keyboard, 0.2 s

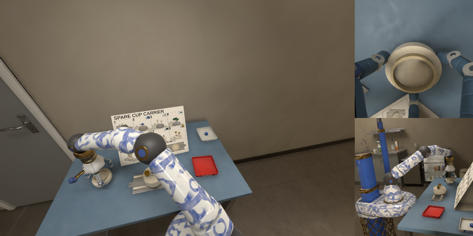R -388 629 333, 0 100 -2, -56 1 83, 83, tips 0 -51 147, 43 24 147, -42 24 147. Base. Camera 678, 0 60 80, 100 0 0

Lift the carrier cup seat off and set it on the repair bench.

> thumb 0 -5 0 index 8 3 0 middle -8 3 0
